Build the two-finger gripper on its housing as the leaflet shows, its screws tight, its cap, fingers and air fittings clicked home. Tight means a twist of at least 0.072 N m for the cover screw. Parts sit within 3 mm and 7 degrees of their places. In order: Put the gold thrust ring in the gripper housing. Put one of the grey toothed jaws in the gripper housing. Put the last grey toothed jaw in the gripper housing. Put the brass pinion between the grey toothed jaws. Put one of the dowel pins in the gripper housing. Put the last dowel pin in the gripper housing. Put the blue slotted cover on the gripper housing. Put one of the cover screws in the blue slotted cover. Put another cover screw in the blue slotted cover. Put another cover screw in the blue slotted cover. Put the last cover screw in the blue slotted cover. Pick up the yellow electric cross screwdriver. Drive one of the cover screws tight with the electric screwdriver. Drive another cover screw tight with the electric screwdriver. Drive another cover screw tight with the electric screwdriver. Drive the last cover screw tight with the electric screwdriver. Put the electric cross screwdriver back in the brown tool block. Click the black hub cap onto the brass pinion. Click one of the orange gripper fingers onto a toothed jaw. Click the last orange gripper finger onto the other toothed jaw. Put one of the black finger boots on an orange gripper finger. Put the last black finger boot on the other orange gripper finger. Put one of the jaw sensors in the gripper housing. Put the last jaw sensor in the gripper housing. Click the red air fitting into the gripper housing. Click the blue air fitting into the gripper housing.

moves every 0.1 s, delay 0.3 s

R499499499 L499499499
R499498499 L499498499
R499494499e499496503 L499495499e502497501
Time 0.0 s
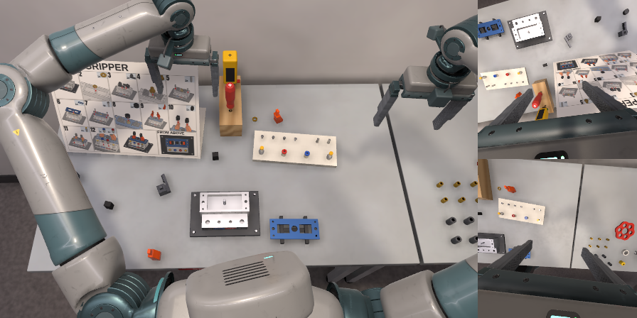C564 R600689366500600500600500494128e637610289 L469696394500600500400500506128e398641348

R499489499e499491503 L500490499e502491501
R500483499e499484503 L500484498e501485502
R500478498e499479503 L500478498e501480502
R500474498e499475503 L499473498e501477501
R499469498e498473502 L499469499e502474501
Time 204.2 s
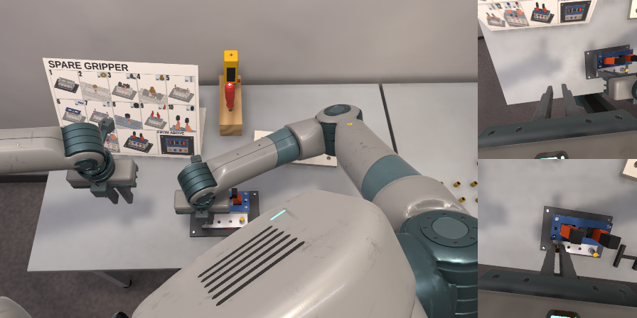C564 R480751325500600500600500502011e559681356 L432715327500600500600500502023e363611293

R501499499
hold
hold
hold
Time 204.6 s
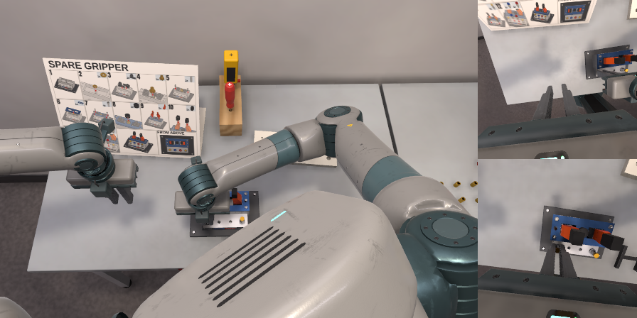C564 R480752325500600501600500502011e559682356 L432715327500600501600500502023e363611293

hold
hold
R501499499500499500510
hold
hold
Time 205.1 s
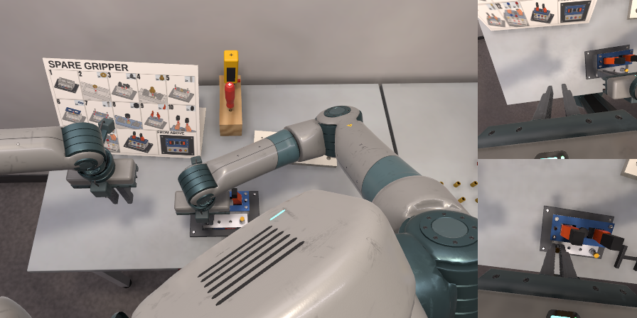C564 R480752325500600501600500502011e559682356 L432715327500600500600500502023e363611293

hold
R501494500
R501483500
R511476494
R528475484
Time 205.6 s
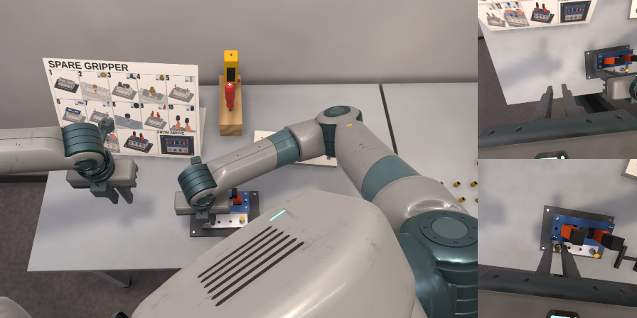C564 R480752325500600500600500503021e559682356 L432715327500600500600500502023e363611293

R547481480
R561486484e551495502
R566491497e563489503
R566495513e571481503
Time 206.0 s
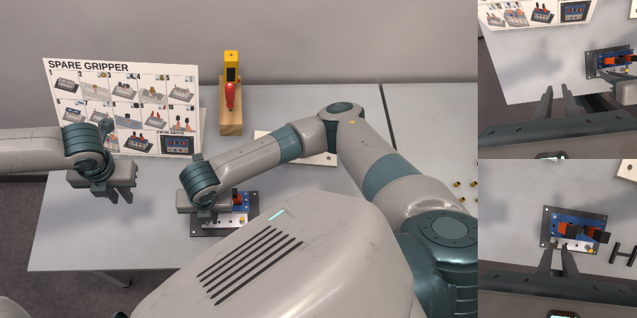C564 R483746324500600501600500503021e561680357 L432715327500600500600500502023e363611293

R561500529e573475502
R554503542e570471500
R546505551500500500504e561469498
R538506557e551469498
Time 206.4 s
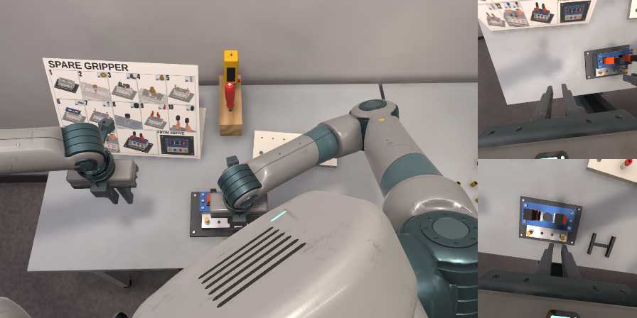C564 R504742322500600501600500503021e581678358 L432715327500600501600500502023e363611293

R532507561
R528507564
R525508564
R523509564
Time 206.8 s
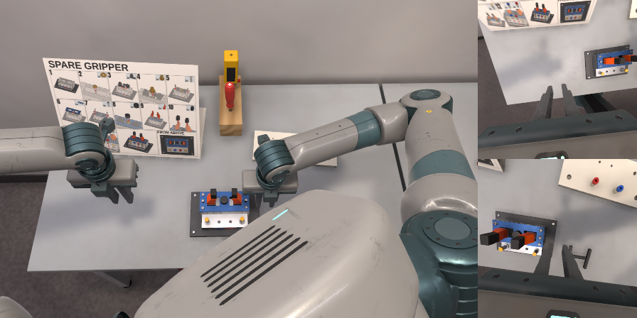C564 R521744338500600500600500503025e603667357 L432715327500600500600500502023e363611293

R521510561
R519509556
R516509547501500500509e500491504
R512508537e498494504
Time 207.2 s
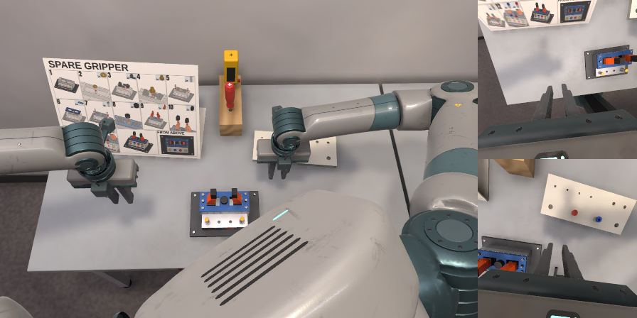C564 R530747360500600500600500503025e613660357 L432715327500600500600500502023e363611293

R508506525
R505503513
hold
hold
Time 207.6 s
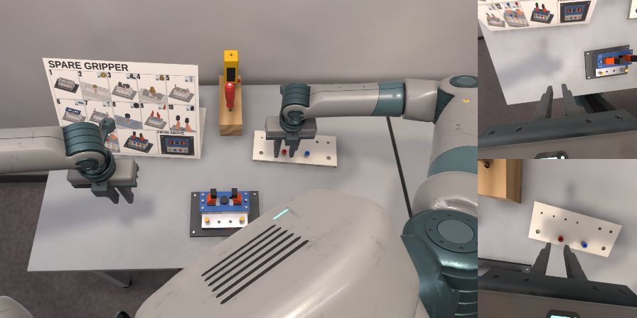C564 R536750378500600500600500503034e614657357 L432715327500600500600500502023e363611293

hold
hold
hold
hold
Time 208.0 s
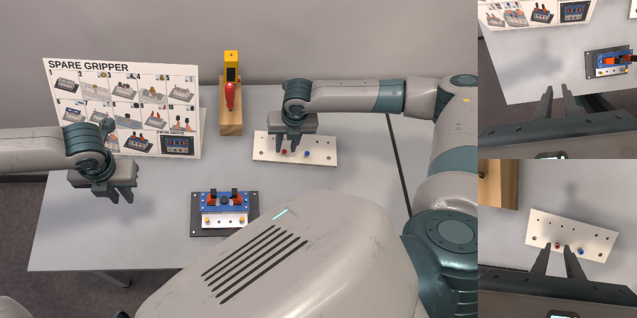C564 R537751382500600501600500503034e614657357 L432715327500600500600500502023e363611293

hold
R499499498
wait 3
R500507499
R500515498
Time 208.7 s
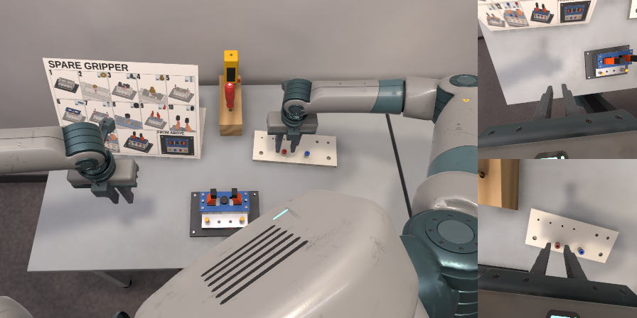C564 R537751382500600501600500503034e614657357 L432715327500600500600500502023e363611293

R500519498
R500516498500501500500
hold
R500503499
R500500499500500500500
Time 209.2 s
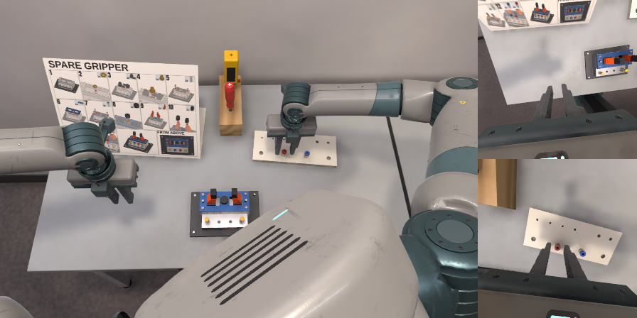C564 R537756382500600501600500503034e613659357 L432715327500600500600500502023e363611293

R500499499500500500475
R500499499
hold
hold
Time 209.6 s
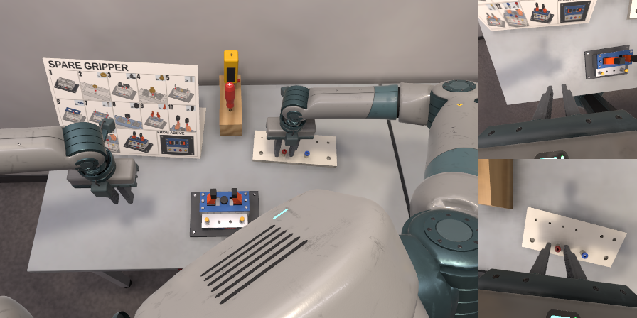C564 R537758381500600500600500502034e613660357 L432715327500600500600500502023e363611293

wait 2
R500489499
R501479496
R503470483
R505469466
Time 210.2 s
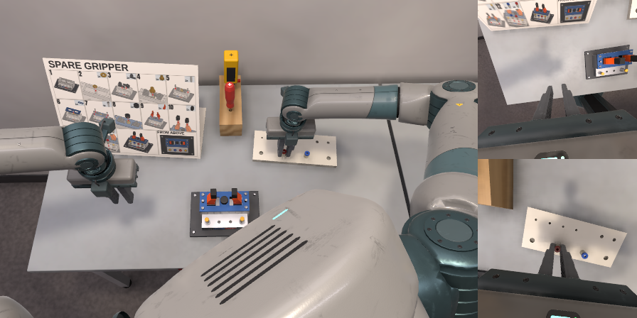C564 R536758381500600500600500502015e613660357 L432715327500600500600500502023e363611293

R507471450e518489494
R507474441
R504477436
R499479434
